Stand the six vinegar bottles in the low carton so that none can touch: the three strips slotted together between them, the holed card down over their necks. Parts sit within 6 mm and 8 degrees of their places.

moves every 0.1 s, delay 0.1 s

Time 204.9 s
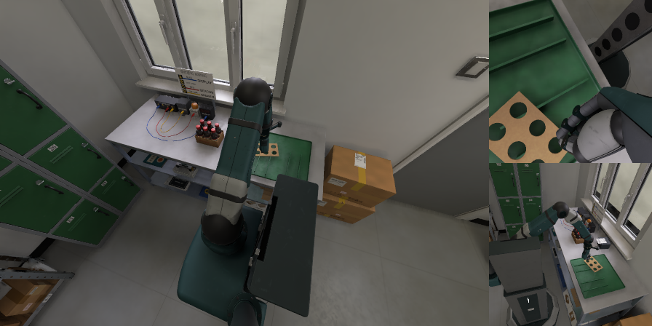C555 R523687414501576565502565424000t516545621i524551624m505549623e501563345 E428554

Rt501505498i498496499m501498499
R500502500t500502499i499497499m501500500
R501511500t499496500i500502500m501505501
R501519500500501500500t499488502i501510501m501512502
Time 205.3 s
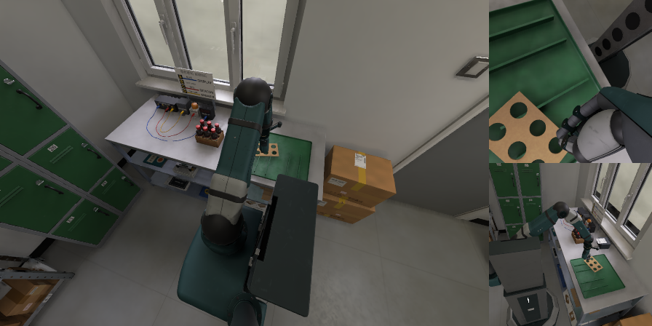C555 R524687414501576565502565424000t516545622i524552625m505548623e501563345 E428554

R501523500501501500500t499484502i501513501m500516502
R502524501
R502525500501501500500t500493501i500505500m500506500
R502526499
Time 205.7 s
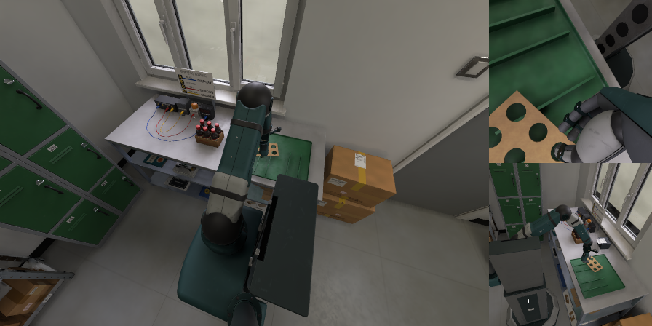C555 R524696414502576565501565424018t515530624i525564626m506563625e502569349 E428554

R502523500501501500500t500500501i499500500
R501519500
R500516500
R500514500
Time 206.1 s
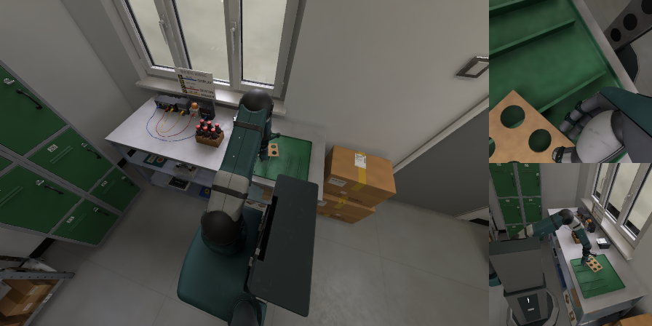C555 R525706414503575566500566425022t515528625i524565626m506565625e504575353 E428554

R500510503
R500507506
R500504507
R500503507
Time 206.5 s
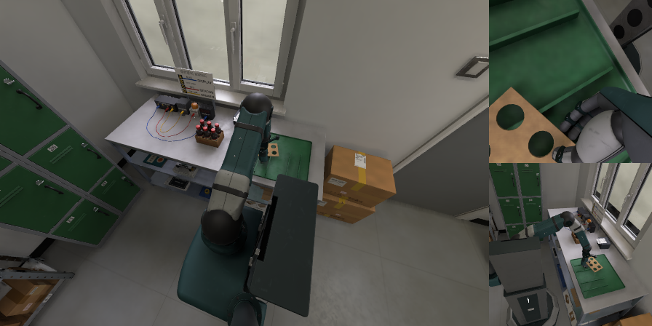C555 R525710415503575566500566425021t515529625i524565626m506563624e504579355 E428554

hold
Rm501504502
hold
hold
R501501501497499501500m501505502
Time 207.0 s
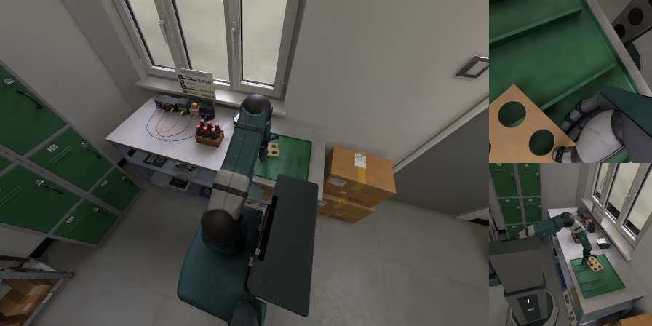C555 R525710417503575566500566425020t515529625i524565626m506562624e504580355 E428554

R502501501493499502500m501506502
R502501501492499503500
R501500501492498503500m500506502
R501500502495499502500
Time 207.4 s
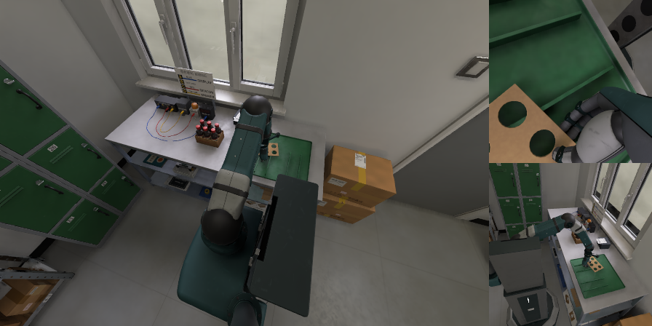C555 R525711417500580559499559420021t515529625i524565626m507564625e505583356 E428554

R501501504
R501501505500500500500
R500502504m500502500
R500502503m500501500
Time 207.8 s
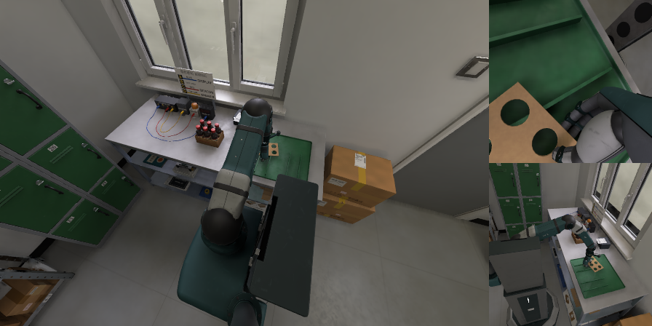C555 R526711418498583556499556417022t515529625i524565626m507567626e505585357 E428554

hold
R500501501
Rm500501500
Rt500506500i500494500m500495500
R500501502
